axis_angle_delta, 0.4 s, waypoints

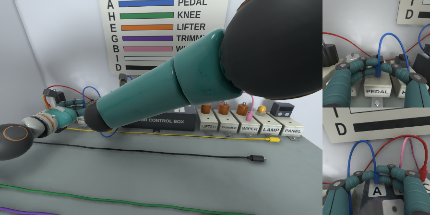R 692 33 898, 97 -23 -13, -23 -97 -3, 6, tips 0 -13 129, 12 7 131, -12 12 131. L 673 218 871, 97 -22 -9, -22 -98 -2, 5, tips 0 17 130, 12 -4 131, -12 -7 132. Base. Head -7 25. Camera 199 -11 1064, 90 -11 -42, -12 -99 0

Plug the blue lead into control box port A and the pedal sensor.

right position: 0.0 0.0 -1.0; rotation: 0.02 0.95 0.30 0.3; gripper: 0.0; thumb: 0.0 1.7 -1.2; index: 0.0 -1.5 -1.0; middle: 0.0 -1.4 -0.9
left position: -0.2 0.0 -1.4; rotation: 0.64 0.76 -0.07 1.1; gripper: 0.0; thumb: 0.0 -2.0 -1.3; index: 0.0 1.5 -1.1; middle: 0.0 1.8 -1.2
base: 0.0 0.0 0.0
head: 0.1 0.0
